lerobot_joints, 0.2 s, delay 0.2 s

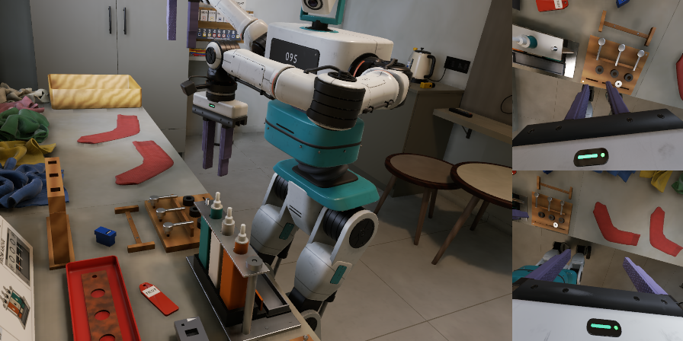R joints 148 58 -108 108 129 -111 53, 330 -282 1194, 0 0 -100, 0 -100 0, 128. L joints 92 28 -86 111 -87 94 -81, 390 77 958, 0 0 -100, 28 -96 0, 40. Torso joints 358. Base. Camera 844 889 1362, -53 -75 -40, -84 53 10
{"right_j1.pos": 148.2, "right_j2.pos": 57.6, "right_j3.pos": -107.8, "right_j4.pos": 107.9, "right_j5.pos": 129.4, "right_j6.pos": -111.0, "right_j7.pos": 52.9, "right_grip.pos": 100, "left_j1.pos": 92.0, "left_j2.pos": 28.3, "left_j3.pos": -85.9, "left_j4.pos": 110.9, "left_j5.pos": -86.7, "left_j6.pos": 94.2, "left_j7.pos": -80.9, "left_grip.pos": 31, "t1.pos": 357.8, "forward.pos": 0.0, "left.pos": 0.0, "turn_left.pos": 0.0}

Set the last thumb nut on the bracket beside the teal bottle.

{"right_j1.pos": 148.2, "right_j2.pos": 57.6, "right_j3.pos": -107.8, "right_j4.pos": 107.9, "right_j5.pos": 129.5, "right_j6.pos": -110.9, "right_j7.pos": 52.9, "right_grip.pos": 100, "left_j1.pos": 83.9, "left_j2.pos": 14.8, "left_j3.pos": -93.0, "left_j4.pos": 105.6, "left_j5.pos": -97.2, "left_j6.pos": 86.8, "left_j7.pos": -92.9, "left_grip.pos": 31, "t1.pos": 357.8, "forward.pos": 0.1, "left.pos": 0.0, "turn_left.pos": 0.0}
